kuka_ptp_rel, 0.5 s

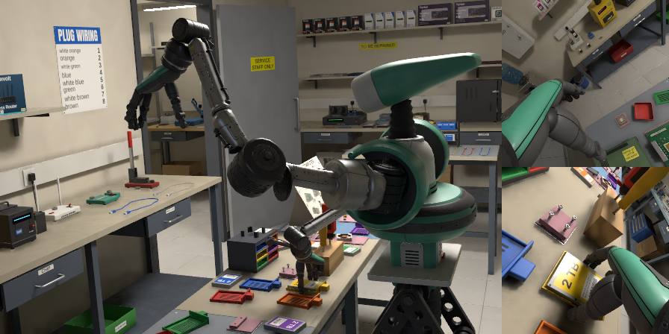R joints 44 51 -78 101 36 -104 148, 371 -304 14, 1 -1 -100, -7 -100 1, 80, tips 14 -2 125, 23 93 125, 6 95 125, -10 41 66, -21 39 60. L joints 105 48 -45 78 69 -113 19, 482 331 624, 0 0 -100, -100 1 0, 96, tips 15 12 123, 21 -106 124, 4 -106 125, -13 -107 122, -28 -104 102. Torso joints 406. Base. Camera -270 1522 763, 40 -90 -18, -91 -40 -6

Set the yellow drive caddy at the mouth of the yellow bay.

R: GRIP(56.3)
R: SET_thumb({thumb_x 2.1, thumb_y 34.1, thumb_z -4.7})
R: SET_index({index_x -1.0, index_y -16.4, index_z -0.9})
R: SET_middle({middle_x -0.4, middle_y -15.1, middle_z -2.9})
R: SET_ring({ring_x 0.1, ring_y -0.4, ring_z -3.1})
R: SET_little({little_x 0.3, little_y 0.0, little_z -3.0})
L: PTP_REL {A1 0.01, A2 -0.01, A3 -0.01, A4 -0.06, A5 -0.01, A6 0.02, A7 -0.04}
